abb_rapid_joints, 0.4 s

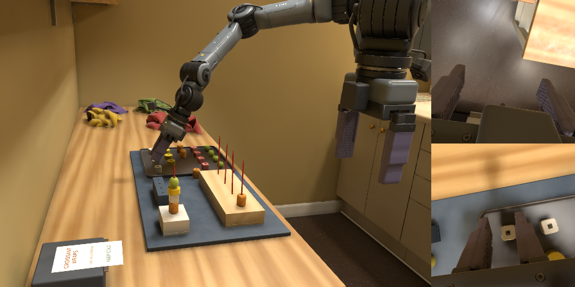R joints 79 46 -117 84 -30 -21 -57, 609 -319 75, 50 0 -87, -1 -100 0, 31. L joints -36 122 25 123 -64 14 143, 390 372 293, 0 0 -100, 0 -100 0, 94. Torso joints 711. Base. Camera 746 806 471, -27 -92 -30, -96 27 4
T_ROB_R: MoveAbsJ [79.3,45.8,-117.1,83.5,-29.9,-21.5,-56.9], vmax, fine, tool0;
T_ROB_R: g_MoveTo 30.8;
T_ROB_L: MoveAbsJ [-35.8,121.9,25.4,122.9,-63.9,13.5,142.7], vmax, fine, tool0;
T_ROB_L: g_MoveTo 94.0;
Set_torso [711.2];
Set_base [0.0,0.0,0.0];

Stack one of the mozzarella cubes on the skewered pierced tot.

T_ROB_R: MoveAbsJ [78.0,45.5,-117.5,82.6,-28.1,-21.4,-57.9], vmax, fine, tool0;
T_ROB_L: MoveAbsJ [-35.7,121.8,25.4,122.9,-64.0,13.5,142.6], vmax, fine, tool0;
Set_base [0.1,-0.2,0.0];
